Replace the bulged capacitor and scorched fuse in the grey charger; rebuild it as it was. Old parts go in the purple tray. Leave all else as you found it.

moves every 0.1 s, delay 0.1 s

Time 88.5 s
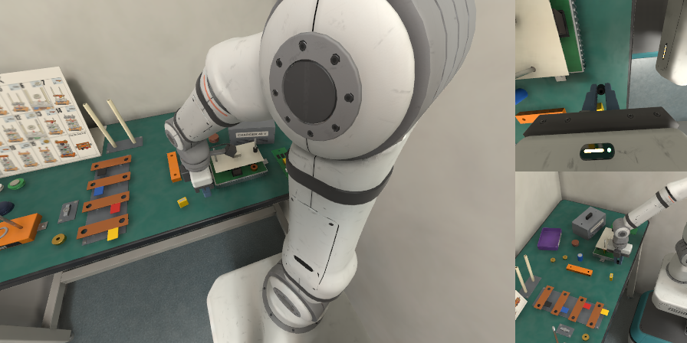C551 R464634335500600500533500406014e515518283

R501516500
R500508500
hold
hold
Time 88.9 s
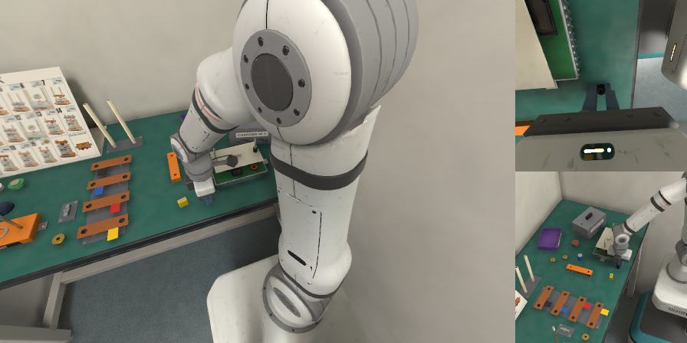C551 R464641335500600500533500406014e512519287

R500502500500500500513
hold
hold
R500499500
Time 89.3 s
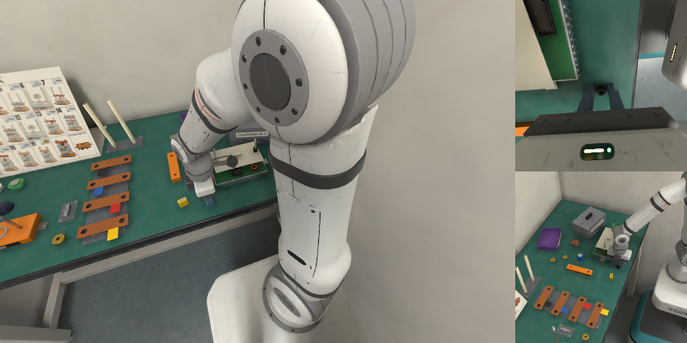C551 R464642334500600500533500406027e511519287

R500493500
R500481500
R502467502
R504457505
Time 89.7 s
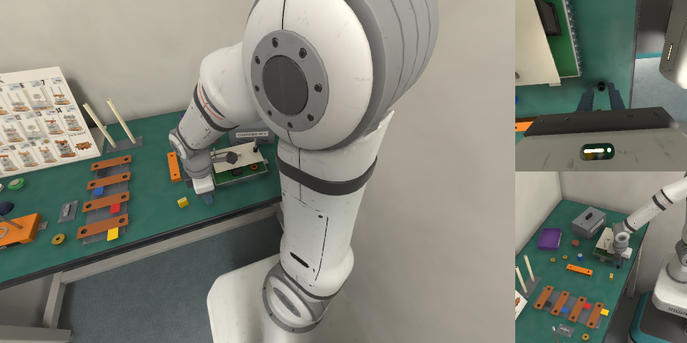C551 R465637334500600500533500406027e514518285

R511456512
R520461520
R527468528
R531473532
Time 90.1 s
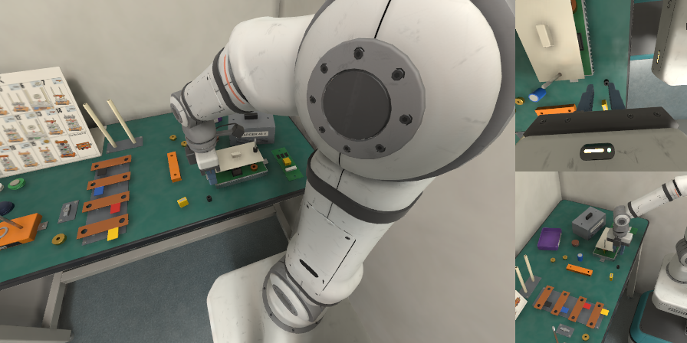C551 R470619341499600500533500406027e522517278

R532476534
R533477534500500499500
R533477534
R532477534
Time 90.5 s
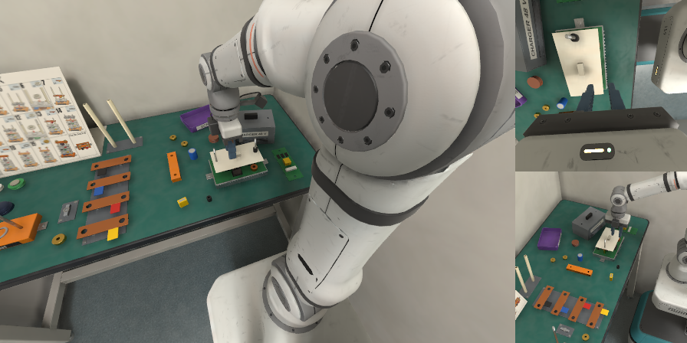C551 R484608355499600499533500406027e523517277

R532482534
R532490534
R526508527
R515531515
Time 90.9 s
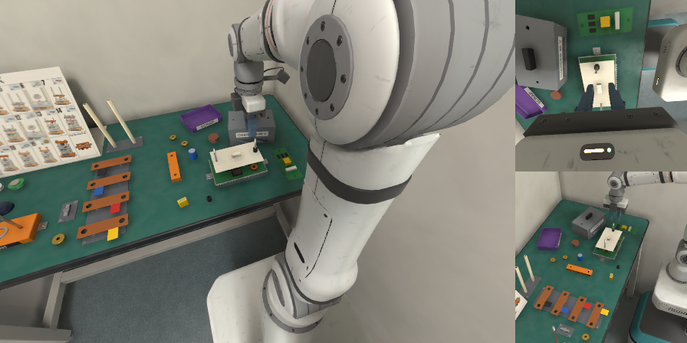C551 R498602369499600499533500406027e522517283

R505542505
R501537501
R500523500
hold
